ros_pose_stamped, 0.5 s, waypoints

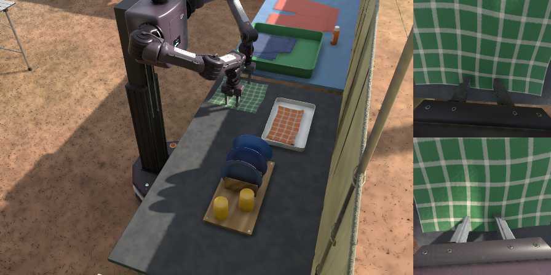R 357 128 13, 0 0 -100, 100 1 0, 48. L 356 353 13, 0 0 -100, -100 -1 0, 46. Base. Camera 847 -1378 1267, -28 66 -69, 93 37 -2
right_pose: {position: {x: 0.3573, y: 0.1277, z: 0.0134}, orientation: {x: -0.703, y: -0.712, z: 0.000, w: 0.000}}
right_gripper: {position: 0.0482}
left_pose: {position: {x: 0.3563, y: 0.3535, z: 0.0135}, orientation: {x: -0.711, y: 0.704, z: 0.000, w: 0.001}}
left_gripper: {position: 0.0459}
base: {forward: 0.0000, left: 0.0000, turn_left: 0.000}

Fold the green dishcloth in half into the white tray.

right_pose: {position: {x: 0.3578, y: 0.1224, z: 0.0107}, orientation: {x: -0.702, y: -0.712, z: 0.000, w: 0.001}}
right_gripper: {position: 0.0305}
left_pose: {position: {x: 0.3563, y: 0.3483, z: 0.0106}, orientation: {x: -0.711, y: 0.703, z: -0.002, w: -0.003}}
left_gripper: {position: 0.0205}
base: {forward: 0.0000, left: -0.0001, turn_left: 0.000}
